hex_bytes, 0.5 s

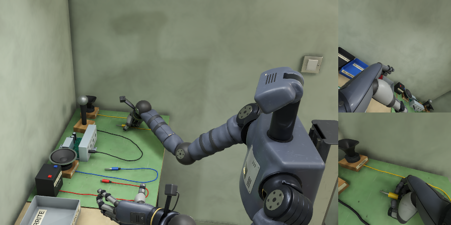R -160 1129 1705, -48 88 -3, 15 11 98, 9, tips 17 29 106, 18 64 107, 7 43 74, -10 40 66, -22 39 60. L -90 776 860, -30 18 94, 95 0 31, 96, tips 15 12 123, 21 -106 124, 4 -106 125, -13 -107 122, -28 -104 102. Base. Camera 1128, 3 52 86, 100 -5 0

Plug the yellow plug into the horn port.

8007FB7FF800800800FD48048487FD80879D7FB800800800800800800800800800800800800800800800000800800800800800800800800800800800800800800800800800800
